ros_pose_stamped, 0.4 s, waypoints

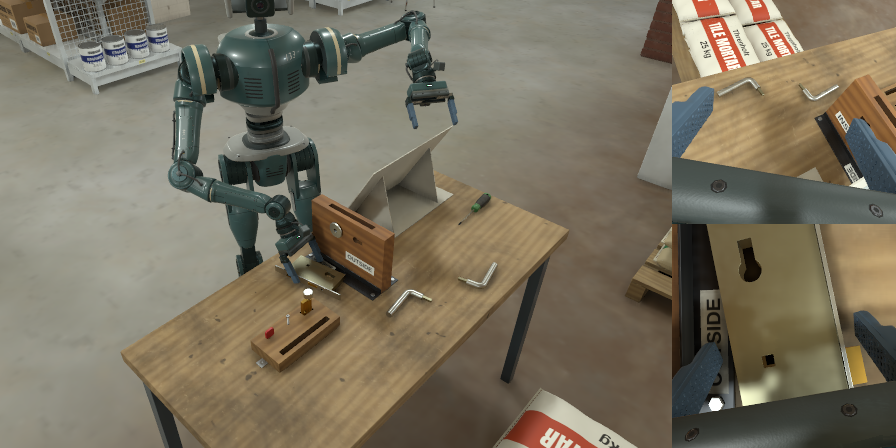R 524 -44 22, 41 26 -87, 57 -82 2, 110. L 472 378 401, 80 -14 -58, -17 -99 0, 110. Base. Camera 1712 -432 1131, -74 30 -60, 38 93 0
right_pose: {position: {x: 0.5242, y: -0.0440, z: 0.0216}, orientation: {x: -0.923, y: -0.292, z: -0.242, w: 0.063}}
right_gripper: {position: 0.1095}
left_pose: {position: {x: 0.4722, y: 0.3782, z: 0.4008}, orientation: {x: 0.885, y: -0.074, z: 0.457, w: 0.041}}
left_gripper: {position: 0.1100}
base: {forward: 0.0000, left: 0.0000, turn_left: 0.000}

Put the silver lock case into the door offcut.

right_pose: {position: {x: 0.5244, y: -0.0442, z: 0.0217}, orientation: {x: -0.924, y: -0.290, z: -0.242, w: 0.069}}
right_gripper: {position: 0.0707}
left_pose: {position: {x: 0.4721, y: 0.3785, z: 0.4009}, orientation: {x: 0.885, y: -0.074, z: 0.457, w: 0.041}}
base: {forward: -0.0001, left: 0.0000, turn_left: 0.000}
